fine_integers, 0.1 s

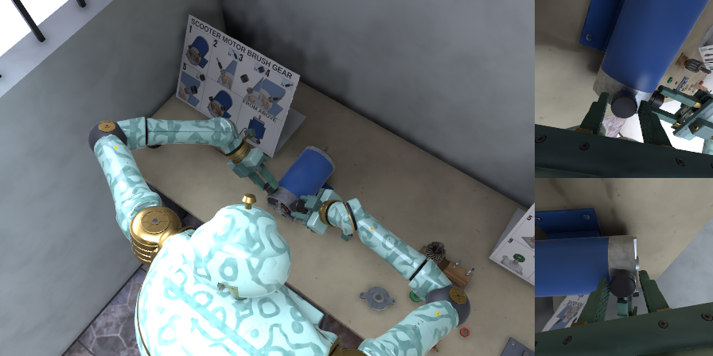R 404 100 902, 0 71 -70, -98 -12 -12, 43. L 406 213 904, 0 -71 -71, 20 -69 69, 43. Base. Camera -27 -199 2143, 32 31 -89, 61 -79 -6
40443,10002,90245,-18828,15750,6613,4275,40593,21307,90407,23456,2351,-950,4311,0,0,0

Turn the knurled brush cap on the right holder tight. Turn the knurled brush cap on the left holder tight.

40485,10017,90298,-21236,11181,4669,4274,40541,21282,90458,22425,7910,-3181,4311,-3,-16,-1
